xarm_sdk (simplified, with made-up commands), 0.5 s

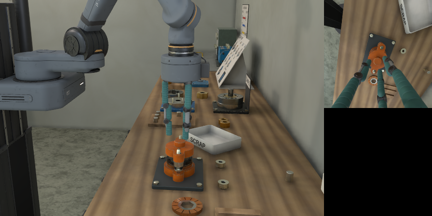R 510 -166 978, 0 0 -100, 50 86 0, 43. Base. Camera 549 -1054 1295, -9 96 -28, 100 10 0
arm.set_servo_cartesian([510.5, -165.8, 977.7, 179.8, 0.2, 149.8])
arm.set_gripper_position(287)
base.move(0.0, 0.0, 0.0)

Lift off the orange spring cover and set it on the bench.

arm.set_servo_cartesian([509.5, -167.0, 953.0, 180.3, 0.4, 149.9])
base.move(0.0, -0.1, 0.0)
